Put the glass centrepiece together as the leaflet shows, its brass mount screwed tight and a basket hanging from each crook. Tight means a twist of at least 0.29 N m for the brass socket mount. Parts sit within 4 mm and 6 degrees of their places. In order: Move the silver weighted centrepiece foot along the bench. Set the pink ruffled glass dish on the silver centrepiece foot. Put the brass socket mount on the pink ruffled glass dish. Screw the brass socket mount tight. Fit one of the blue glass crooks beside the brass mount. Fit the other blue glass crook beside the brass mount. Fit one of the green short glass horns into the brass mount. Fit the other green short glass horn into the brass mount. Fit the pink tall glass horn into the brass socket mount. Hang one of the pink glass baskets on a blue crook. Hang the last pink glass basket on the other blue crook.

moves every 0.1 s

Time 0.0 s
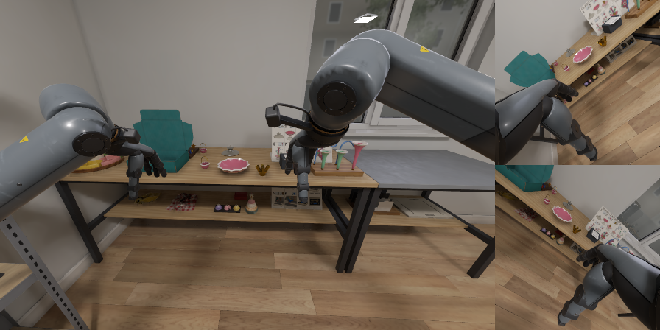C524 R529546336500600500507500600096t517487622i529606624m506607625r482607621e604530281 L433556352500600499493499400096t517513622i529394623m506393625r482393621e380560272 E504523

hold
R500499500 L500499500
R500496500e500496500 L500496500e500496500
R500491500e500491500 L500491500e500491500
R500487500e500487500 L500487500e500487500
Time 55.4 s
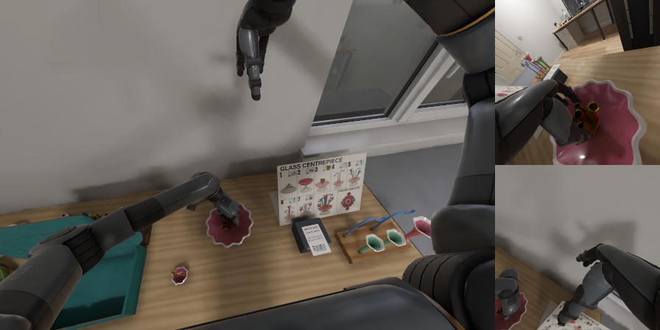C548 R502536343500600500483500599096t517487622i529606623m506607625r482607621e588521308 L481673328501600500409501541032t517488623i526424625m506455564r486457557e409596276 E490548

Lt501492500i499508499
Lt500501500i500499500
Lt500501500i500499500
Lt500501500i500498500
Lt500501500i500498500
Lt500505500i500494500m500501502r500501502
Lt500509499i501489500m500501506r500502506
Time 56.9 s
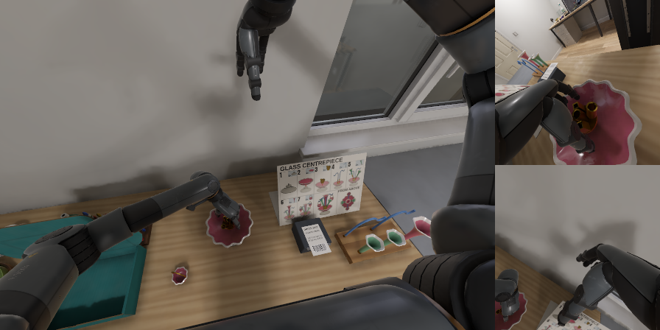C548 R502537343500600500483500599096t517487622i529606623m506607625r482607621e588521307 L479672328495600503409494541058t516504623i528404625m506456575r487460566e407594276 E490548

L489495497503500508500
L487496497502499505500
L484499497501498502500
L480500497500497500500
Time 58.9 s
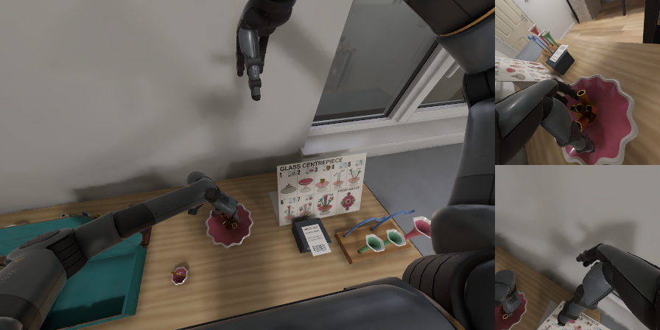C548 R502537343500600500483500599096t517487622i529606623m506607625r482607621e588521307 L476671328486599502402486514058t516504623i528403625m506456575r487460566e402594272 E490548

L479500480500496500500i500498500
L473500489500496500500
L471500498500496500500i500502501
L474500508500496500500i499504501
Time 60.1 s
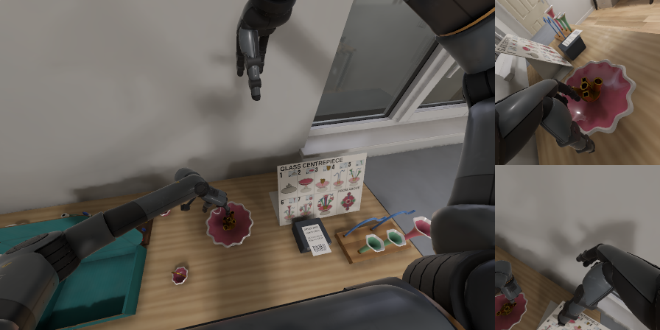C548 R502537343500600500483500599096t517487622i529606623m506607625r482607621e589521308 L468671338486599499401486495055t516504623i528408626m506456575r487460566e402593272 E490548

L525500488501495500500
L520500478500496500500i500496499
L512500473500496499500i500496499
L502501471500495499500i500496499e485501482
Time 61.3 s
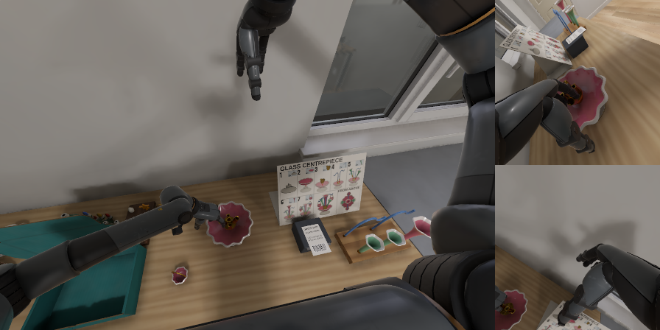C548 R502536343500600500483500599096t517487622i529606623m506607625r482607621e588521308 L460671323487599497404487475059t516504623i528401624m506456575r487460566e389591257 E490548

L498500526500495501500i499505501
L509499524501496500500
L517499520501495500500
L523500512500495500500i500499500
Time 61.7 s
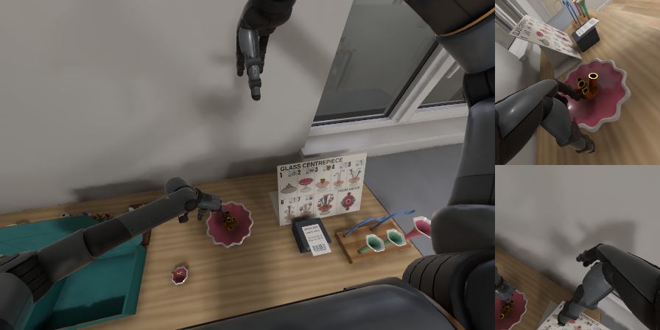C548 R502536343500600500483500599096t517487622i529606623m506607625r482607621e589521308 L463671333487599496406486468056t516504623i528407626m506456575r487460566e395593263 E490548

L527500503500495500500i500498500
L528500493500495500500i500496500
L525500484500496500500
L517500477500496500500i500496499
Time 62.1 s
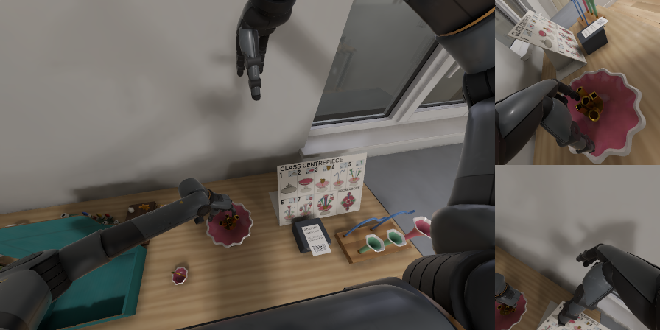C548 R502537343500600500483500599096t517487622i529606623m506607625r482607621e588521307 L474671331487599494409486462057t516504623i528406626m506456575r487460566e399598263 E490548

L510500473500496500500i500496499
L502500474500496500500
L496500477500497500500i500498499
L493501483500498500500
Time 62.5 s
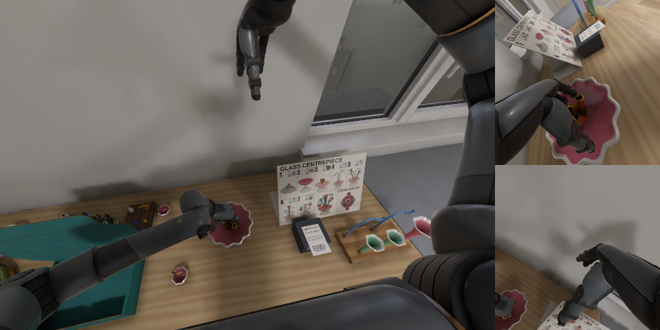C548 R502536343500600500483500599096t517487622i529606623m506607625r482607621e588521308 L476671320487599494411486456059t516504623i528401625m506456575r487460566e396600255 E490548

L494499489500498500500t500496500
L499492494500499500500t500495501i499507502
L505484498t501483502i499520503m500500498r500500498
L505481502500500499500t501470500i497533501m500500497r500500497
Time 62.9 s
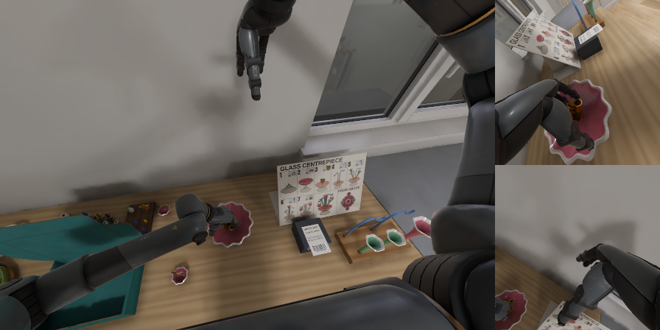C548 R502536343500600500483500599096t517487622i529606623m506607625r482607621e588521308 L476668317488599494412486455051t517498624i528406626m506456574r487460566e394599253 E490548

L503484506501500498500t502464497i497538497m500500497
L505492515503500495500t502470494i498529493m500500497r500500497
L507499522504500493500t499504499i500496499m500500503r500500503
L507502523503500493500t499520501i502481502
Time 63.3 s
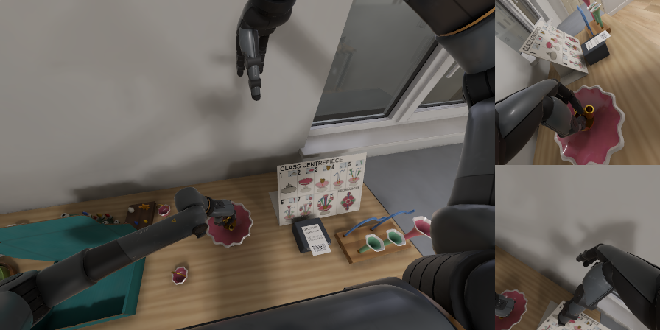C548 R502536343500600500483500599096t517487622i529606623m506607625r482607621e588521308 L478664323494600497411494454000t518464621i525442622m506456571r487460563e395599255 E490548

L505502519503500494500t498527502i502474503
L503502511502500496500t500523501i502479501
Lt500516500i502485500
Li501492500
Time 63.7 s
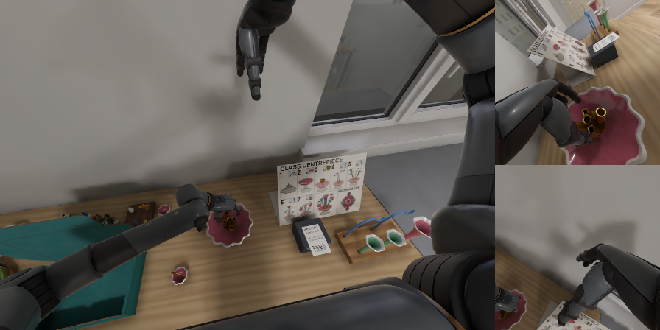C548 R502537343500600500483500599096t517487622i529606623m506607625r482607621e588521307 L480665329500600500411500454044t517495624i527412625m506456575r487460567e396599257 E490548

hold
hold
L500501500
L500509500500497500500
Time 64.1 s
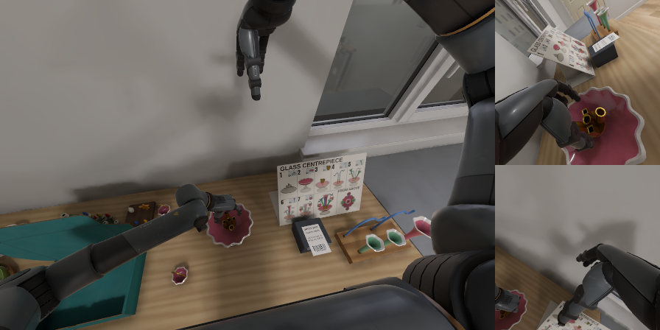C548 R502536343500600500483500599096t517487622i529606623m506607625r482607621e588521308 L480665329500600500411500454050t517499623i528409625m506456575r487460567e396599257 E490548

L499518500500495500500
L499522500500496500500
L499520500
L500512500
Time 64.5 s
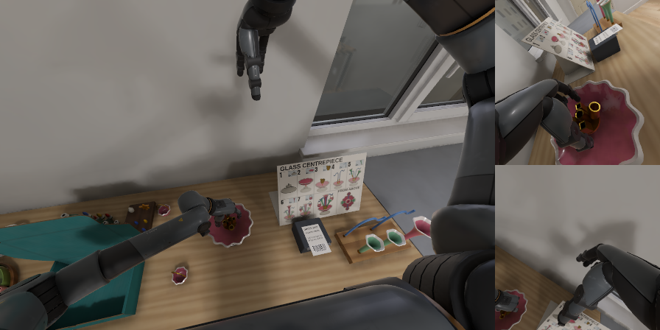C548 R502536343500600500483500599096t517487622i529606623m506607625r482607621e588521308 L480673328500600500414500450050t517499623i528409625m506456575r487460567e399603255 E490548

hold
L500500500
Lt500497500i500501500
Lt500495500i500504500
Lt500495500
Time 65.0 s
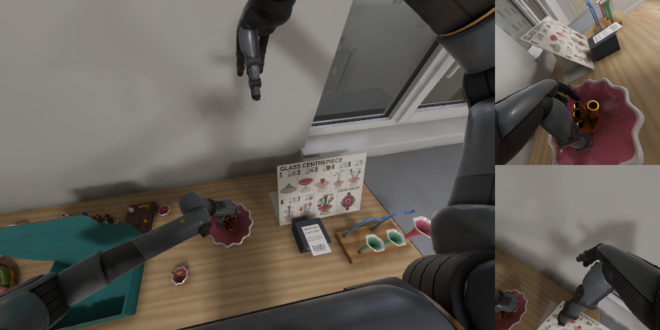C548 R502536343500600500483500599096t517487622i529606623m506607625r482607621e588521308 L480674329500600500414500450047t517497623i527410625m506456575r487460567e399603255 E490548

Lt500495500i500504500
Lt500496500i500504500
Lt500496500i500504500
Lt500496500i500504500
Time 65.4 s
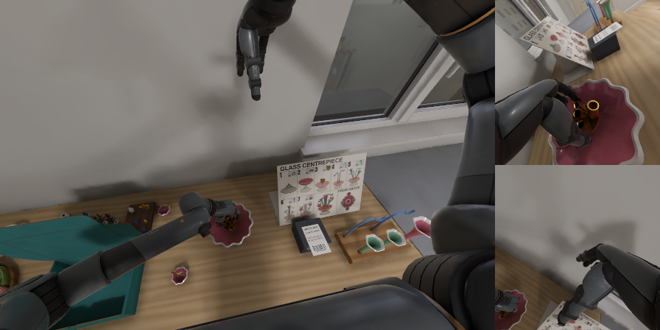C548 R502536343500600500483500599096t517487622i529606623m506607625r482607621e588521308 L480674329500600500414500450038t517491623i527416625m506456575r487460567e399603255 E490548

Li500504500
Lt500497500i500504500
Lt500497500i500504500
Li500505500
Lt500495500i499507499
Lt501480498i498520496m500500497r500500497
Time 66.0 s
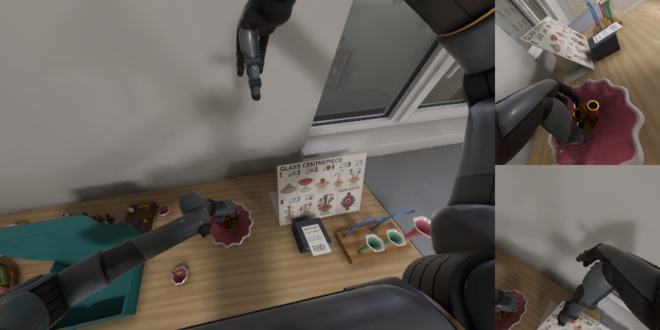C548 R502536343500600500483500599096t517487622i529606623m506607625r482607621e588521308 L480674329500600500414500450033t517488624i526421625m506456575r487460567e399603255 E490548

Lt502467493i497533491
Lt503463491i497535489m500500497r500500497
Lt504461489i497538487m500500497r500500497
Lm500500497r500500497
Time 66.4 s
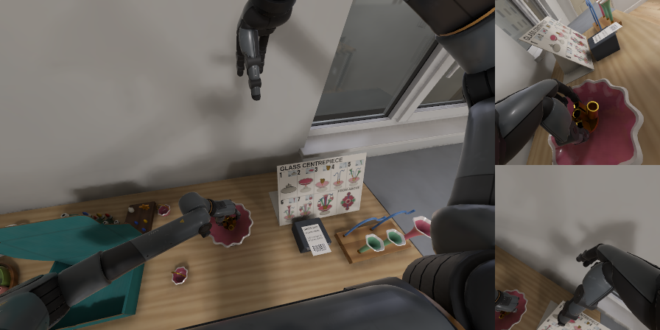C548 R502536343500600500483500599096t517487622i529606623m506607625r482607621e588521308 L480674328500600500414500450030t514486623i526422625m506456571r487460562e399604255 E490548

Lm500500497r500500497
Lt507462489m500500497r500500497
L500500501500501500500
L500501501500506500500m500500497r500499497
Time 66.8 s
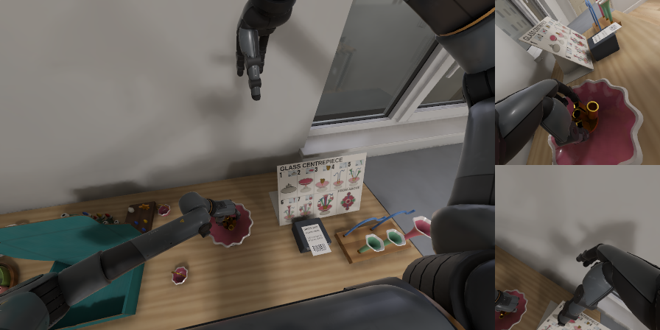C548 R502536343500600500483500599096t517487622i529606623m506607625r482607621e588521308 L480674328500600500413500451030t514486623i526422625m506456567r487460559e399603255 E490548

L500502501500514500500
L500503501500523500500m500500497
L501503501500530501500t508462489r500499499
L501503501500533501500
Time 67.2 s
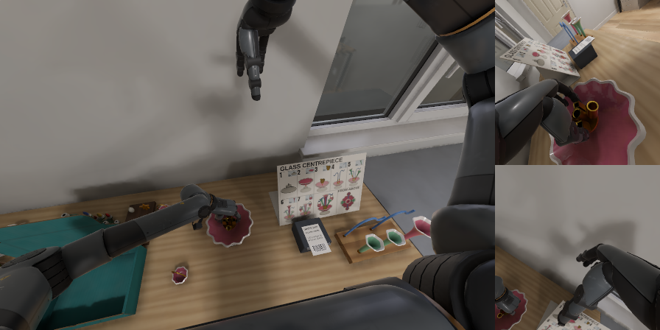C548 R502536343500600500483500599096t517487622i529606623m506607625r482607621e588521308 L480674329500600500402500479030t515486623i526422625m506456564r487459557e399597265 E490548

L501502501500534500500
L500502500499535500500
L501503500499534500500
L501502500500534500500
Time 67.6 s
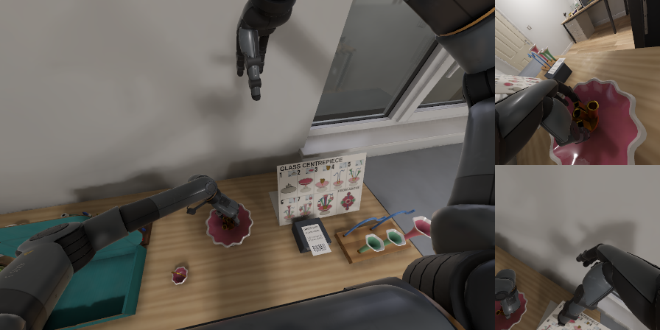C548 R502536343500600500483500599096t517487622i529606623m506607625r482607621e588521308 L480674329500600500407500536030t516486624i526422625m506456564r487458557e406593276 E490548

L501502499500535500500
L500502499500534501500
L500502499500533501500
L500503499500530501500
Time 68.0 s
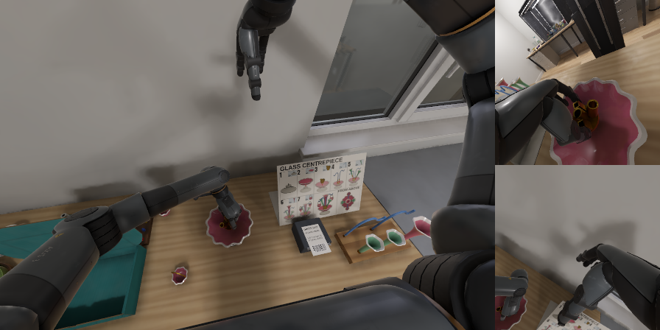C548 R502536343500600500483500599096t517487622i529606623m506607625r482607621e588521308 L481674328500600500434500575031t519486624i526422625m506456564r487458557e417591285 E490548

L499503499500525500500
L498502499500519500500
L498502499500514501500t501462489m500499499r500499500
L498502500500509501500
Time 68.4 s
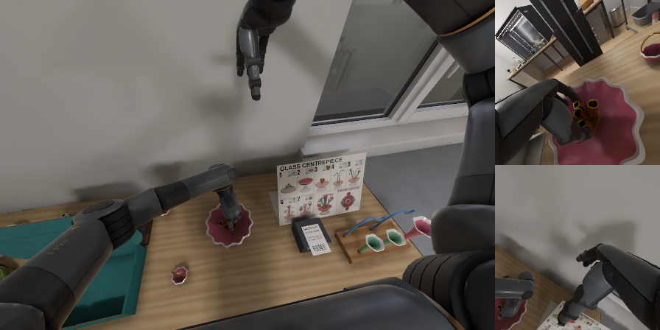C548 R502536343500600500483500599096t517487622i529606623m506607625r482607621e588521308 L481674328500600500454500589031t519486624i526422625m506455564r486458557e424590289 E490548

L498502500
hold
hold
L499504500500503500500
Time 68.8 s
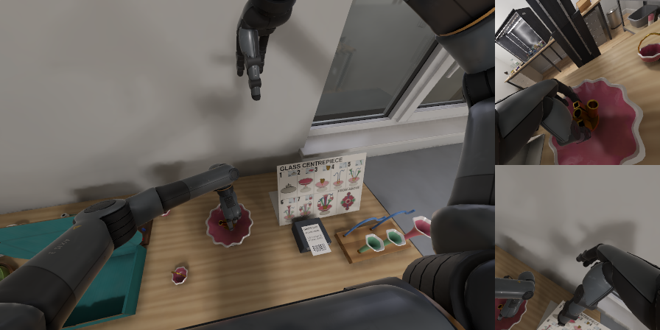C548 R502536343500600500483500599096t517487622i529606623m506607625r482607621e588521308 L481674328500600500456500590031t518486624i526422625m506455563r486457557e425590289 E490548

L499506500500507500500
L499507499500512501500
L499508499500517501500
L498508499500518500500
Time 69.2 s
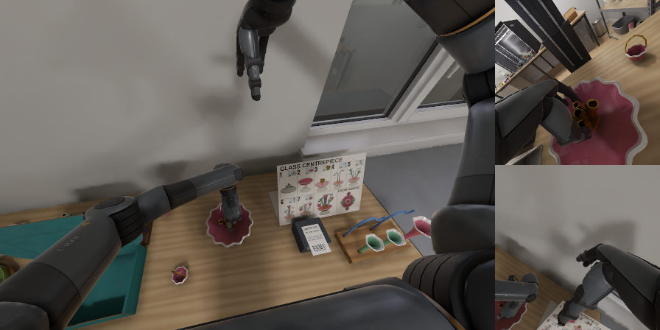C548 R502536343500600500483500599096t517487622i529606623m506607625r482607621e588521308 L481674329500600500472500596031t520486624i526422625m506455563r486457557e429590291 E490548

L498508499500517500500t501462489
L498508499500514500500
L498508500500511500500
L498508500500508500500
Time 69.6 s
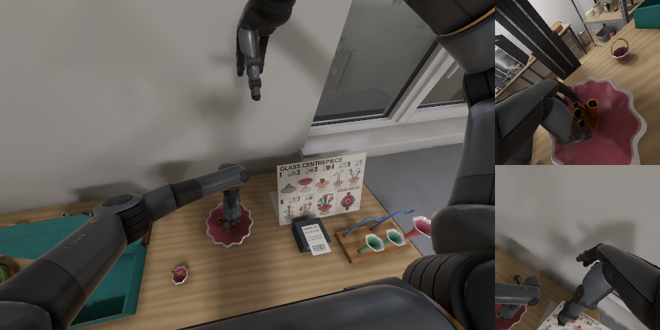C548 R502536343500600500483500599096t517487622i529606623m506607625r482607621e588521308 L481674328500600500488500599031t519486624i526422625m506455563r486457557e432589292 E490548

hold
hold
L498507500t501471493i498530492
L498505500t500490499i499510499
L498504500t500501500i500499500
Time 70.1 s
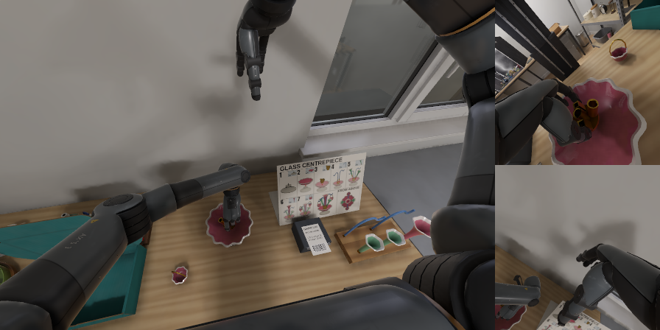C548 R502536343500600500483500599096t517487622i529606623m506607625r482607621e588521308 L481674328500600500489500599032t519487623i526421625m506455563r486457557e433589292 E490548

Lt500501500i500499500
L499503500t500502500i500499500
Lt500502500i500499500
L500499499t500506500i501496500m500501502r500501501
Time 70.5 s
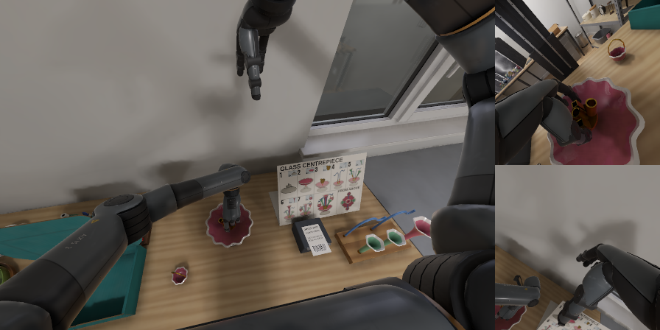C548 R502536343500600500483500599096t517487622i529606623m506607625r482607621e588521307 L481675328500600500491500600036t519489624i527418625m506455563r486457557e433589291 E490548

Lt499510500i501489500m500501505r500501505
L500500500t498508500i501491500m500500506r500503507
Lt498504500i500496500m500500506r500502507
Li500501500m500500506r500501505
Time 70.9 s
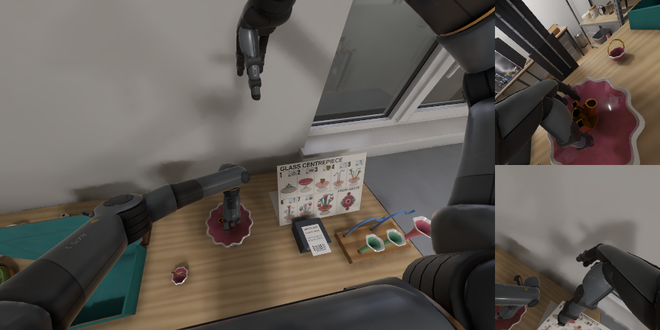C548 R502536343500600500483500599096t517487622i529606623m506607625r482607621e588521308 L481675328500600500491500600049t518497624i528409625m506456569r487460563e433589291 E490548

Rr500499500 Lt499499500i500502500m500500505r500500503
Rr502480501 Lm500500504
Rr504448488
Rr505437459
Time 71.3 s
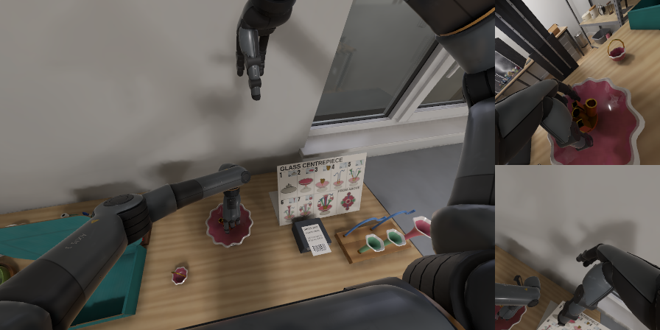C548 R502536343500600500483500599096t517487622i529606623m506607625r484584621e588521308 L481674328500600500491500600047t517497624i527411625m506456575r487460566e433589291 E490548

Rr503456448
Rr501484459
hold
Rr500500494
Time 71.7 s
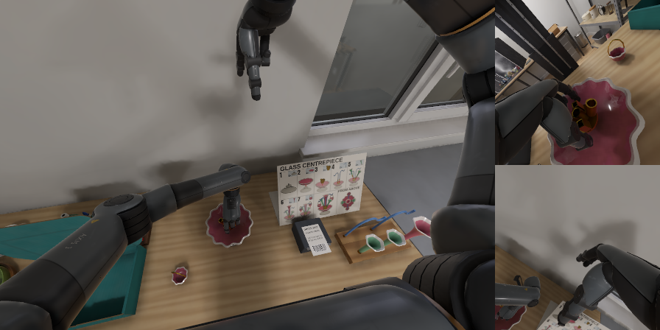C548 R502536343500600500483500599096t517487622i529606623m506607625r487540569e588521308 L481675328500600500491500600047t517497624i527411625m506456575r487460566e433589291 E490548

R501501499t500502501i500498501m500497500 L500498500
R509507497t500508502i499492501m500492500 L500488499
R520515495500501500500t500511502i499489501m500488500 L499476499
R533524492500503500500t500510501i499488500m500488500 L500466500
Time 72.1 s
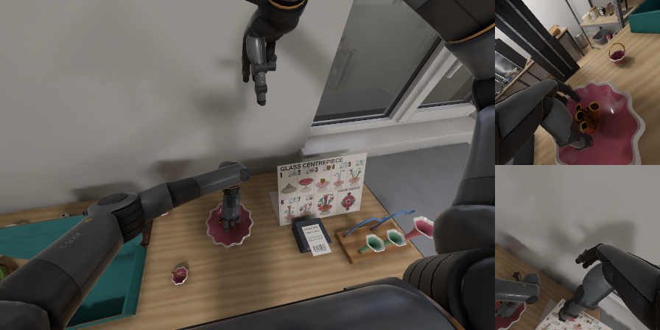C548 R506540342500600500484500599088t517494624i528598625m506600625r487540567e593523305 L481669327500600500491500600047t517497624i527411625m506456575r487460566e430587292 E490548

R543531489499505500500t500512500i499489500m500488500 L499459499500499500500
R548536487499509500500t500510500i499488500m500488500 L492458495500496501500e472481501
R549537487499512500500t500510500i499488500m500488500 L482458490499493501500e464482495
R548538488498515500500t500511500i499488500m500488500 L470457484499489500500e452483485
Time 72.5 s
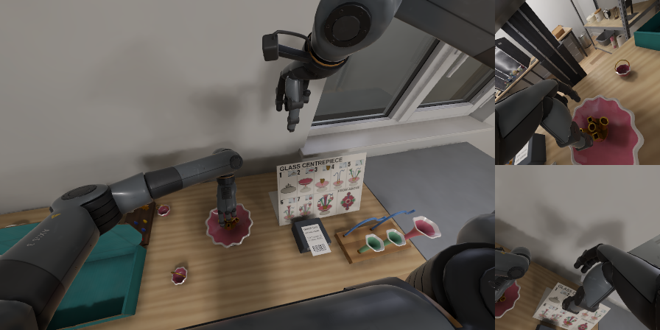C548 R526555337500600499496501600061t517507624i527583625m506585625r487540567e610527287 L477651325499600501485499599047t517497624i527411625m506456575r487460566e417580291 E490548

R547538488497519500500t500510500i499488500m500488500 L460456479499485499500
R547538487497523500500t500510500i499488500m500488500 L455457477499483500500
R548538488497526500500t500509500i499488500m500488500 L453459476499483500500
R549539488497529500500t500510500i499494500m500495500 L454461476499483500500
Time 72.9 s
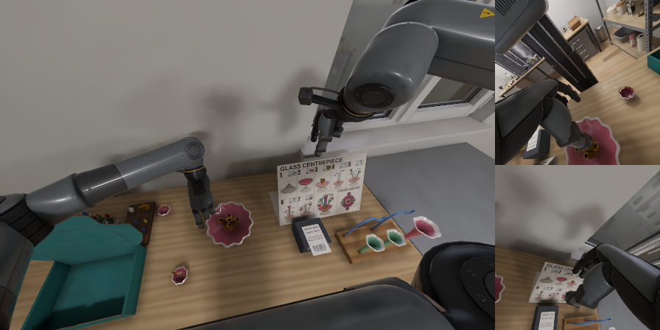C548 R548572332498600496529505596034t517518624i525569625m506570625r487540567e619524265 L459632316500600501463499593047t517497624i527411625m506456575r487460566e394571278 E490548

R550539489497532500500t500511500i500495500m500495500 L453462475499482500500e456469453
R547537490497533500500t500504499i500496499m500497499r500500499 L453464475499481500500e462464449
R544536491497534501500t501514496i499491498m500489497r500500498 L452465475498481500500e469461446
R542534491497535501500t500503500i500499500m500498500r500501500 L451465475498481500500e477457445
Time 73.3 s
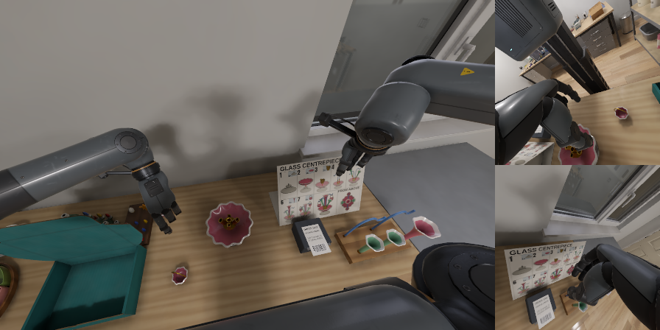C548 R568589327494600493572509569017t517528623i525562624m506563624r487540566e619521254 L438616305500600501438499579047t517497624i527411625m506456575r487460566e376556256 E490548

R539532491497535501500t500509498i500497499m500497499r500500499 L451467475499481500500e485453440
R537531492498535502500t499496502i500504501m500504502r500500501 L450468474499481500500e495450440
R536530492499535502500 L449469473499480500500
R535529493499536502500 L448471473499479500500
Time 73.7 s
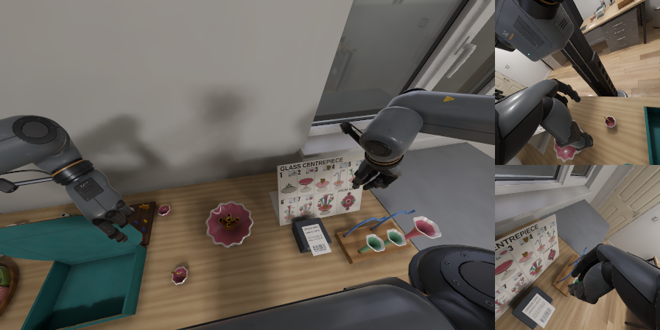C548 R583601323488599495595513529012t517533623i525562624m506562624r487540566e619521254 L420603295500600500421500561047t517497624i527411625m506456575r487460566e374534229 E490548

R532528493499536503500t500498500m500501500 L448475473499480500500
R530528493500535503500i500501500 L452482477499482500500
R529527494500535503500 L460491481499485500500
R528527494500535503500 L474502487499491500500
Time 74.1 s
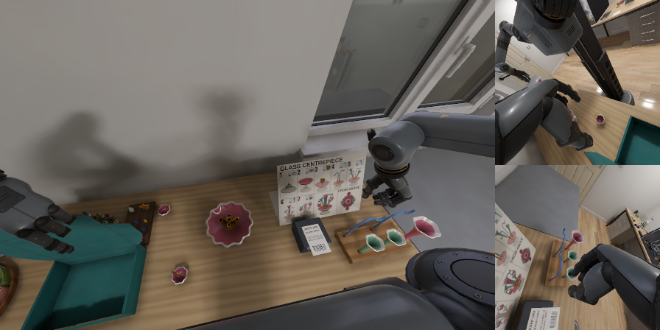C548 R598615320482598504593519469018t517529623i525564625m506564625r487540567e619523257 L396593283500600500406500533047t517497624i527411625m506456575r487460566e382517213 E490548

R527527494501535502500 L486509493499495500500
R527527494501535502500 L494507498
R526527495502535503500
R524528495502535502500
